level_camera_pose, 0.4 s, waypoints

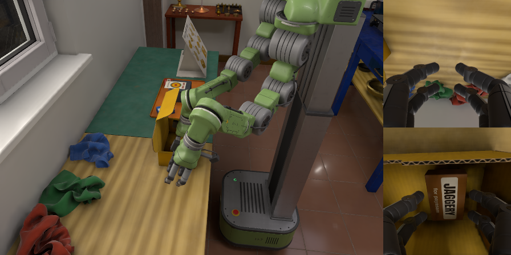R -31 828 908, -17 99 2, -12 0 -99, 67, tips 18 -42 146, 18 41 147, -18 41 147, -18 -42 146. L -39 654 587, -35 93 4, -11 1 -99, 23, tips 19 20 147, 18 -20 146, -18 -20 147, -18 20 146. Base. Camera 877, 1 62 78, 100 -2 0
R492707477483599502488500401067t500500500i500500500m500500500r500500500 L490663397465593504489501401023t500500500i500500500m500500500r500500500 B500500500

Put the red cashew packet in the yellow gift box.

R498691478483599502488500401068i500501500m500501500 L490663397465593504489500401024
